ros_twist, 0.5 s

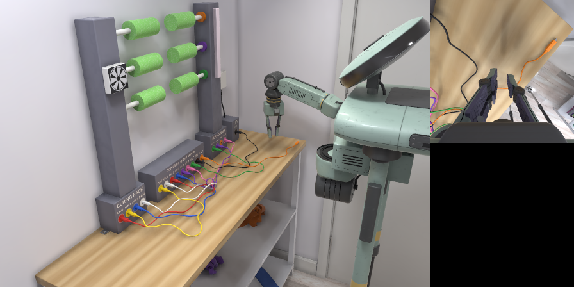R 607 -440 92, 0 -3 -100, -85 -52 1, 19. Base. Camera 25 1091 753, 46 -79 -40, -87 -49 -3

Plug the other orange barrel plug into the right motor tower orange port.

twist: {linear: {x: -0.105, y: -0.144, z: -0.006}, angular: {x: 0.02, y: -0.02, z: -0.73}}
gripper: {position: 0.019}
cmd_vel: {linear: {x: 0.000, y: 0.000}, angular: {z: 0.000}}
